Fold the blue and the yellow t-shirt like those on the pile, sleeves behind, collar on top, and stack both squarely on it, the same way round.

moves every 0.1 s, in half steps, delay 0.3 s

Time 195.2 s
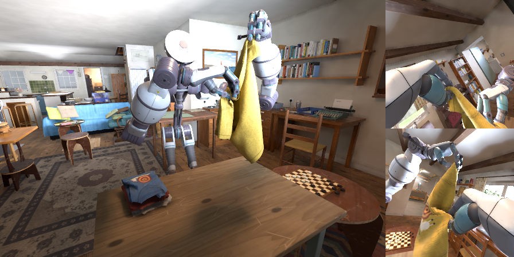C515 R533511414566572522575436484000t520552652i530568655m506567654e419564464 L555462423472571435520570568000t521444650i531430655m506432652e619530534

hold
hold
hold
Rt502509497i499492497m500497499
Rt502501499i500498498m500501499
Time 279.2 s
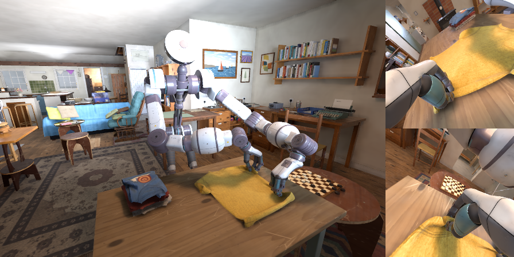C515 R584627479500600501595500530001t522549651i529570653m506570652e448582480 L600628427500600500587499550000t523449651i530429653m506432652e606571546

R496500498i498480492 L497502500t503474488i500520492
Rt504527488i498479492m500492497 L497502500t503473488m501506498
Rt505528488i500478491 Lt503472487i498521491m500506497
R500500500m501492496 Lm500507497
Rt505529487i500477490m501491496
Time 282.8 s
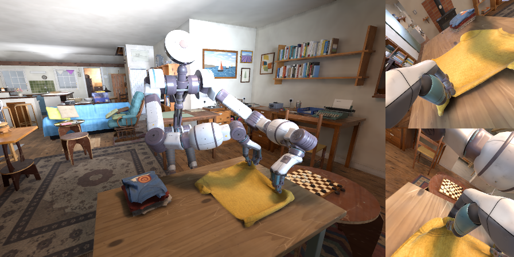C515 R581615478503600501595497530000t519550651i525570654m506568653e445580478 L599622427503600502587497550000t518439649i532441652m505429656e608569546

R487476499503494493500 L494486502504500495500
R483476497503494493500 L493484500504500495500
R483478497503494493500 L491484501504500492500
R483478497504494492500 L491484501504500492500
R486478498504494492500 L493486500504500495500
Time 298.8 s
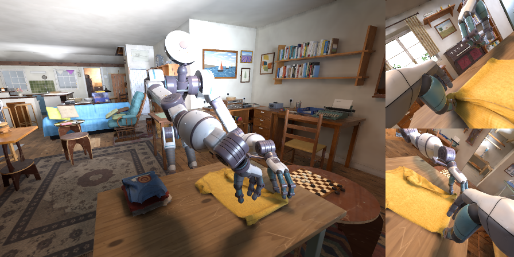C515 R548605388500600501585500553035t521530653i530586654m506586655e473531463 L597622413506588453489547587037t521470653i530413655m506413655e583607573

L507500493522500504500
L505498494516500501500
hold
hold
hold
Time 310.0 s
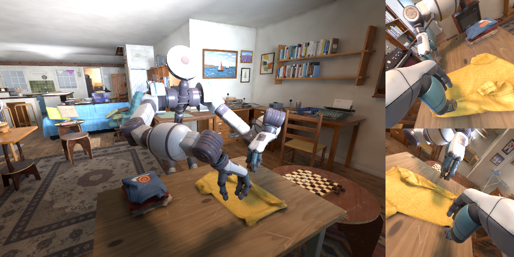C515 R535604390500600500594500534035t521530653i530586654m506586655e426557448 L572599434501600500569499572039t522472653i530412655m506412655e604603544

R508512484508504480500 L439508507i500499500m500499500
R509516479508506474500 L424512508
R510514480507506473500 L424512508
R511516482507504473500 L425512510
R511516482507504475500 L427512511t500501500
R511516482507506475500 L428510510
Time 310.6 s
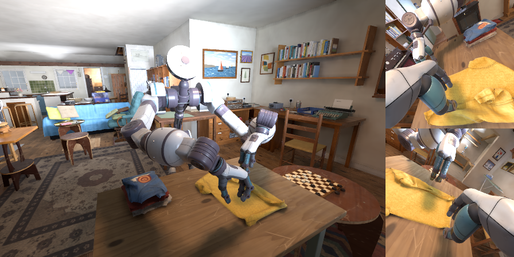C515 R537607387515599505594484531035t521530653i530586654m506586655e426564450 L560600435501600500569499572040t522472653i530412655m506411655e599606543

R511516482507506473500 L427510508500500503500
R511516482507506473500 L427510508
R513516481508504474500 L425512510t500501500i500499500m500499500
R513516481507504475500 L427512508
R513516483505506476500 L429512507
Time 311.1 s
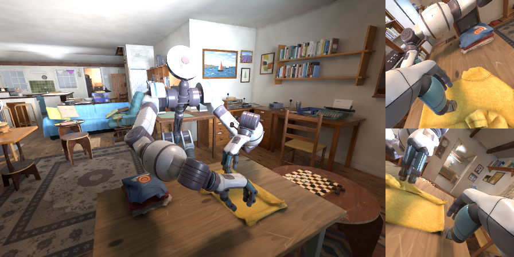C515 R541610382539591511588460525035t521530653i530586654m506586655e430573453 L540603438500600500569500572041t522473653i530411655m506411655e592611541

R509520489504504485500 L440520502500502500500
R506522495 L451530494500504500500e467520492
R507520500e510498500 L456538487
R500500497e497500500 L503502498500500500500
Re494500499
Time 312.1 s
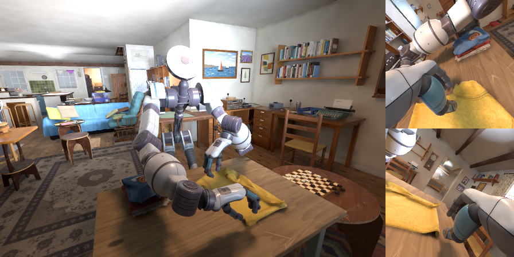C515 R545614378555582514580443519035t521530653i530586654m506586655e437577456 L522607439501600500570499572042t521473653i530410655m506410655e585615538

Le527480500
Le528478502
hold
hold
L500500500
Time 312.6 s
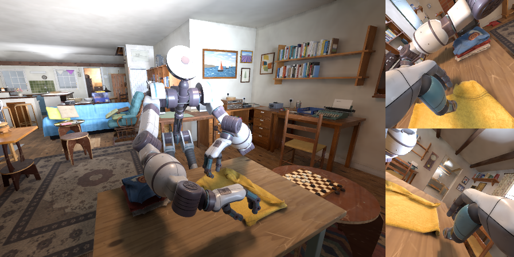C515 R545615378555582514580443519035t521530653i530586654m506586655e437578455 L522607438501600500570499572043t521473653i530410655m506410655e589612538

hold
hold
Le527476500
L498500501e554452500
Le564440500
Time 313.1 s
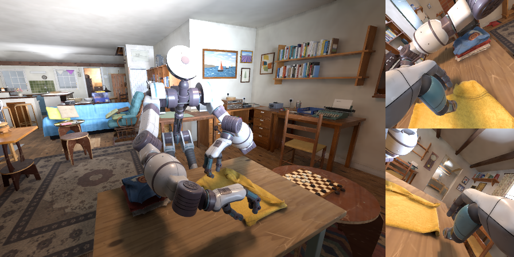C515 R545615378555582514580443519035t521530653i530586654m506586655e437578456 L522607438501600500570500572043t521473653i530410655m506410655e590611538

Le560440501
Le556438499
Le552436500
Le549434499
L503500500e544434500
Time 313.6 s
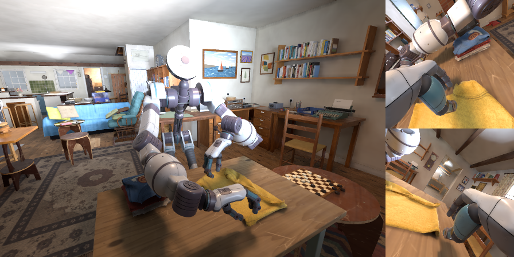C515 R545614378555582514580443519035t521530653i530586654m506586655e437578456 L522607439501600500570499572043t521473653i530410655m506410655e602600538

Le540434498
Le536434496
Le532434497
L501500502e520452498
hold
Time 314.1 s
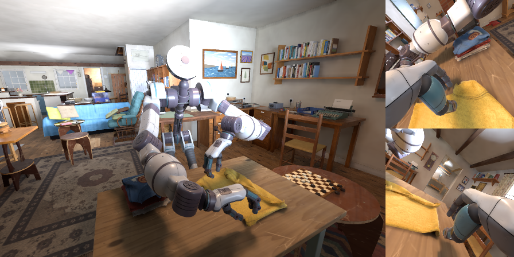C515 R545614378555582514580443519035t521530653i530586654m506586655e437578455 L522607438501600500570499572043t521473653i530410655m506410655e616579537

hold
hold
L499504498
R503506500 L482512496500502500500
R507512500498500504500 L465522493500504500500
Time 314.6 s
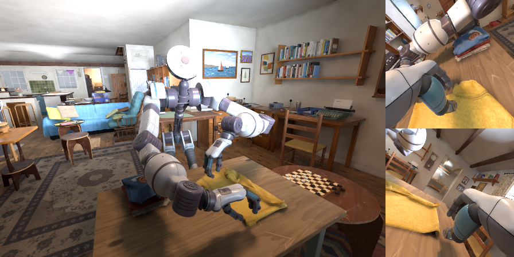C515 R545615378555582514580443519035t521530653i530586654m506586655e437577456 L522607439501600500570500572043t521473653i530410655m506410655e619573537

R507516500499500506500 L459528491501506502500
R506516498497500507500 L459530491501506502500
R506518498497500507500 L460530492500506500500
R507514500499500506500 L461528494500506500500
R506512501500500503500 L475526496
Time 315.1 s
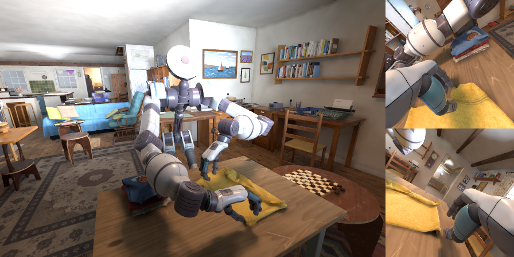C515 R546617378553584514581445519035t521530653i530586654m506586655e439577456 L515612437500600500572500569043t521473653i530410655m506410655e614577532

R506510501 L490524497
R504510502 L500524500
R504510502 L501524502e502506506
R503510500 L501526502e502506506
R503508500 L500524500e499508506
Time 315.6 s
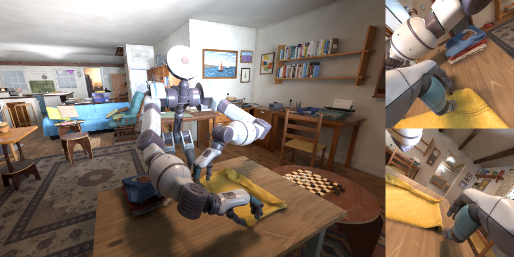C515 R547620378551585513583448520035t521530653i530586654m506586655e442576456 L509618436500600501574499567043t521473653i530410655m506410655e610580530

R503508500 L500524500e499510506
R503510500 L500522500
L500516500
hold
hold
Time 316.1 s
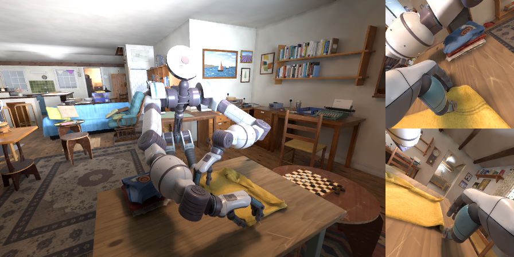C515 R548623379551585513583448520035t521530653i530586654m506586655e444577456 L509626436500600501574499567043t521473653i530410655m506410655e609583531

hold
R500502503
R497506507
R496508508
R497504507
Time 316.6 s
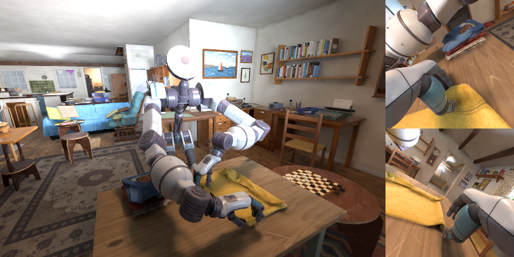C515 R549623379551585513583448520035t521530653i530586654m506586655e443577456 L509627436500600501574499567043t521473653i530410655m506410655e609583531

R505500506
R510502507
R514502509
R514500509
R513500508
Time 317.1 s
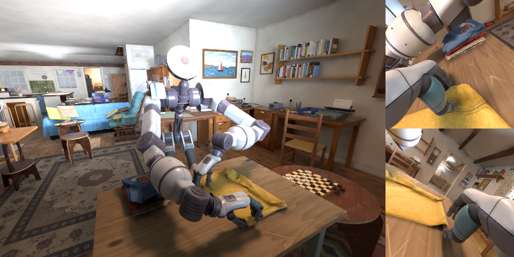C515 R549624380550585513583448520035t521530653i530586654m506586655e441579457 L509627436500600501574499567043t521473653i530410655m506410655e609583531

R512500506
R512500506
R512500506
R508500504
hold
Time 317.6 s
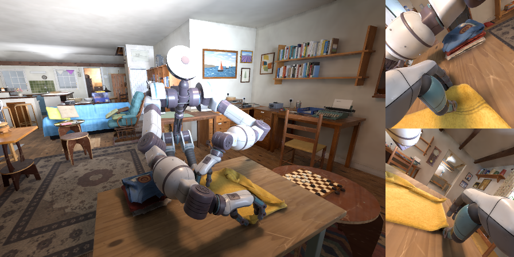C515 R553625383550585513583448520035t521530653i530586654m506586655e442581458 L509627436500600501574499567043t521473653i530410655m506410655e609583531

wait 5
R501502502
hold
hold
Rt501500500
R500502500499500506500t501501500m500499499 Lt500498500i500502500m500501500
R501502502496498515500t501505499i500498499m500498499 Lt500494499i500504499m500502499
R504502502494498522500t501510498i500494499m500496499 Lt500499500i500501500m500501500
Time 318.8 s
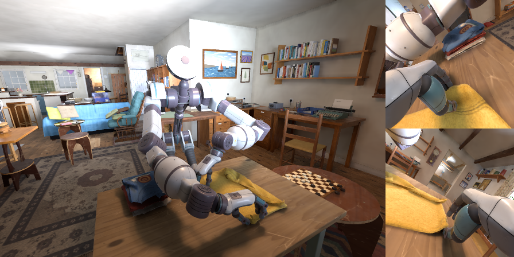C515 R554625384550585513583448520035t521531653i530586654m506586655e443581458 L509627436500600501574499567043t521473653i530410655m506410655e609583531

R504502502493498525500t502517496i500489498m500494499e503466488 Lt500494499i500504499m500502499
R501502502494498526500t502520494i499487497m500493498 Lt500501500i500501500m500501500
R501502502494498526500t499493502i500504501m500501501 Lt500499500
R502504503493498525500t498487504i500507502m500503501 Lt501487497i500509498m500505499
R504502505493498525500t499493503i500503502m500501501 Lt502473492i500517495m500509497
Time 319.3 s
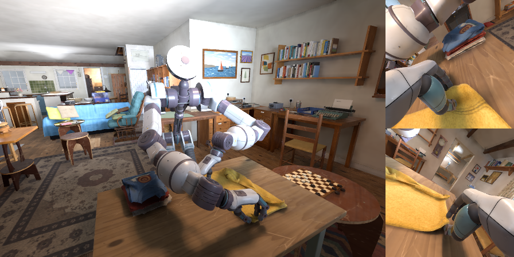C515 R554626384536593509590463523015t523544650i530578653m506580653e443576456 L509627436500600501574499567035t522469653i530414654m506412654e609583531

R502500503494498519500t501510498i500492499m500496499 Lt503467489i500521494m501511497
R504500502497498512500t502521494i500486496m500492498 L501498502i500515496m501510498
R503502500t502521493i500486495m500491497 L503500500t502486495i499511497m500507499
Rt501511497i500492498m500494499 L503500500t502489497i499511497
R500502500 Lt501490497i499511497m500503500
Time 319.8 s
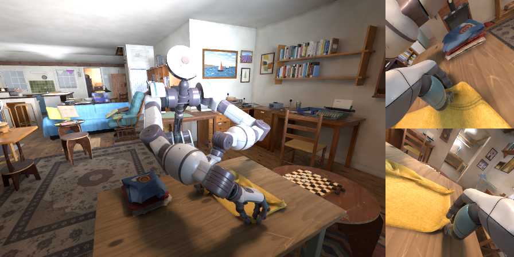C515 R553627384515599504595484527007t523548650i530573653m506577653e448569454 L509627436500600501574499567001t523447647i530427651m506424651e609583532

R501500502t501506498 L501500502t501495499i500509498m500501501
R501500502500500503500t501508498i500492498m500498500 L504500502t501497500i500508498
R501502502t500505499i500494499 Lt500500501i500505499m500499501
R503500500t501507498i499492498m500498500 L503500500i500506499m500500501
R503502500t501506498 L501502502i500505499
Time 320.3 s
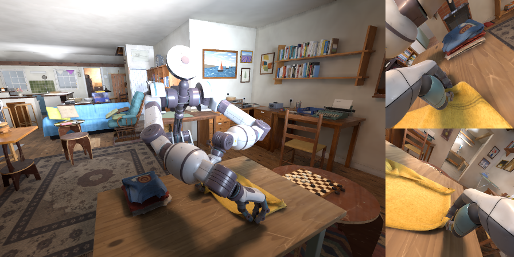C515 R554627385514599504595486527000t522552650i530572653m506571652e448568454 L510627436500600501574499567000t522448649i530428653m506427652e610583532

R503500500498500501500t501507498i499492497m500498500 L503502500t501492498i500508498m500503500
L503500500t502490497i500509497m500504499
R501500502500500503500t502515495i500487496m500496499 L503500500t503482493i499515494m500506498
R501502502t502516494i500485495m500495498 L501500502t503481492i499517494m500506498
R503502500t503524489i500480492m501492497 L501500502t503476489i499520492m500506497
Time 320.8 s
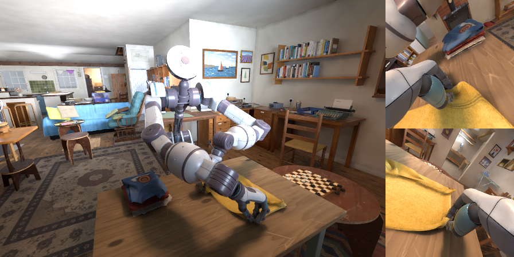C515 R554627385513599504595487527000t522552650i529572654m506570653e449568454 L510627436500600501574499567000t522449650i530429654m506429652e610583533

R503502500 L503500500t504475489i500521492m500506498
R503500500498500501500t504525488i499479491m501493497 L503500500t504474488i500521491m501506497
R501500502500500503500t504525488i498479491m500493497 L502500503t504474488i500522491m501507498
R501500502i498478491 Lt504473488
Rt504526488 Lm500507497
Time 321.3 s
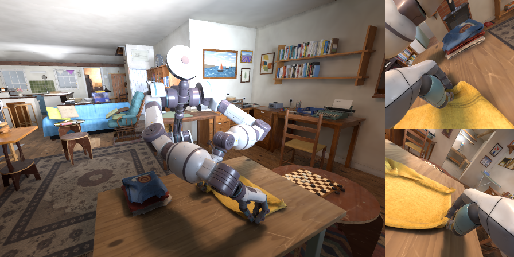C515 R555627385511599503596488527000t521553650i531571654m506567652e450568454 L511627437500600501574499567000t522448650i530429654m506432652e611583533

Rt505526488m501493497 Li498523490
Ri499477490m501492497 Lt503473487m500508497
R501496502t505527488 L502494499498502501500
R503488500500502503500 L504480502497502502500t503472487i498524490
R504480499498504504500 L505468504498500504500
R506478501498506504500m500492496 L506464505498498504500
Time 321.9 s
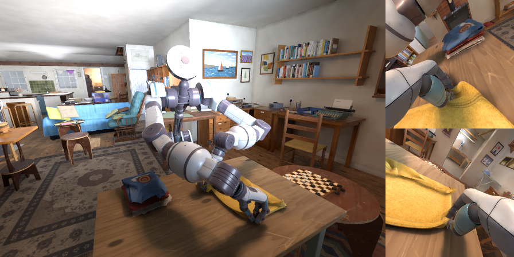C515 R555627385510599504596489527000t520553650i528571654m506566652e450567454 L511627437500600500574500567000t523448651i531429654m506433652e611583534

R504484502498504504500t507527487 L507474503t503472487m501508496
R500492500i503475489 L503488500498500501500
hold
Lt503471486
R500500500
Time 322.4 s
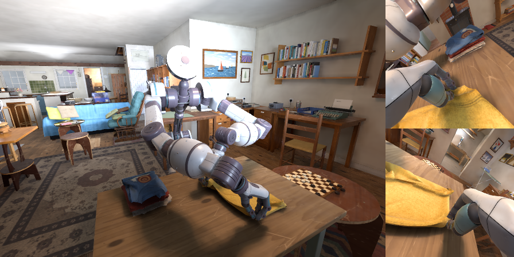C515 R556623386507600502597493524000t519554650i526572654m506566652e449565453 L512620438498600498574503567000t523447651i538434654m506433653e613581535

hold
hold
R503492500500502503500 L506486505498502504500
R507484503499502508500 L513472508495504506500
R510478503497502510500 L517464510495506506500
R511480505497502510500 L518466511495506506500
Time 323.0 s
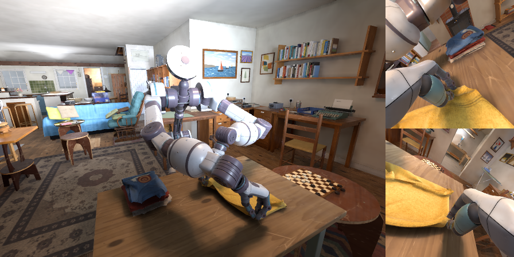C515 R556623386507600502597493524000t519554651i527571654m506566653e449565453 L512620438497600498574504567000t523447651i538434654m506433653e614581536

R512484506497502510500 L522470514494504509500
R516488508499502508500 L526476516493504510500
R519490509500502510500e520476500 L530478518493504510500
R519488509498502511500 L531480519494504509500e528492542
R519490509497504510500 L533488518494506509500e527490544
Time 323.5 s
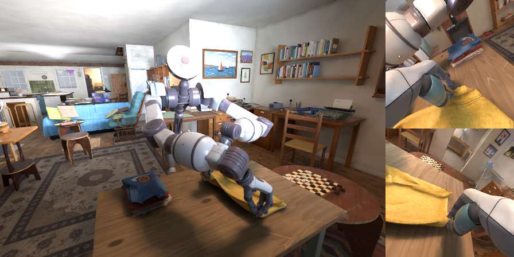C515 R558618386499600500598501522000t519554651i527571654m506566653e452560452 L517611441490599492577513563000t523447651i538434654m506433653e620579543

R520496510497504510500 L533496518493506510500
R520500510498502511500 L534502520493504510500
R521498509498502511500 L534502520494504509500
R523502511497502512500 L534508520494504509500
R520508510497502512500 L531516519494504509500
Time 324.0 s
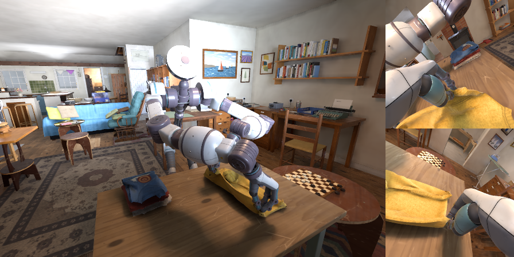C515 R563616389489599498598511519000t519554651i527571654m506566653e459555453 L525607445481597486578524558000t523447651i538434654m506433653e626578556

R523510511498502511500i502475490 L531520519494506512500
R521510509498502511500 L530520518494506512500
R519510509498502511500 L526522516496504508500
R514512505498502511500t507528487 L521524512496502505500
R511512505497502510500m501491496e537484510 L516524508496502505500
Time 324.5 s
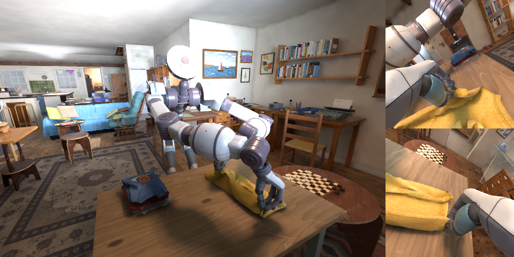C515 R568618392479598497596521517000t519554651i526571655m506566653e470552456 L533610450472594481578534553000t523447651i538434654m506433653e630580569

R511514505497502510500e534484513 L516526508497502507500
R508510504499504508500 L513522508498502504500
R508508504t507529487i503475489 L508520504498502504500
R504508502498502504500 L505520504
R504508502498502504500 L505520504498502501500e499504506
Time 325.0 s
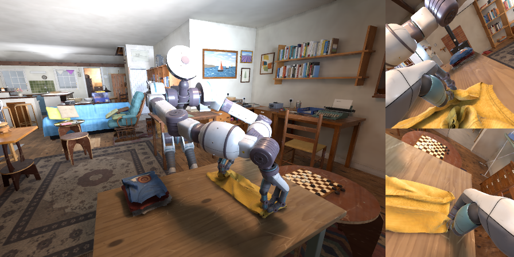C515 R571621393470595496594531515000t518553651i525571655m506565653e480549460 L539617453466591478577540550000t522447651i538434654m506433653e630583576

Ri491481491m501491495
Ri490486493m501492496 L501504502500502500500
R500500500
Ri493483492
R500502500501500502500i497478490
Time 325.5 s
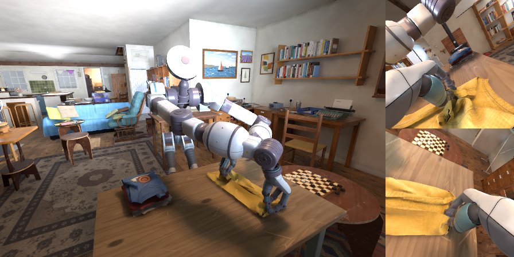C515 R572622394467594495593534513000t520562648i538563653m506564652e482549462 L540621454464591478577542548000t522447651i538434654m506433653e630584577

hold
Ri492481491
Ri495479490m501490495
hold
hold
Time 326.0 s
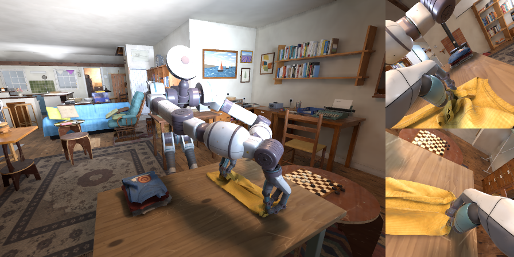C515 R572623394466594496593534513000t518562648i534566654m506565653e484549463 L540621454464591478577542548000t522447651i538434654m506433653e630584577

R501500502500500497500 L500500500502500496500
R504500502499500496500t506514493i496482492m501492496 L502498499504500492500t502478490i491516493m500507497
R503502500501500494500t505498501i496494497m501500499 L502496499506500491500t500493497i492506497m500501499
R503500500501500494500t504487505i497501500m500503501 L500496500506500491500t500506502i495499500m500497501
R504500502501500494500t504480505i497506500m500507501 L500498500506500491500t502512503i498494501m501494501
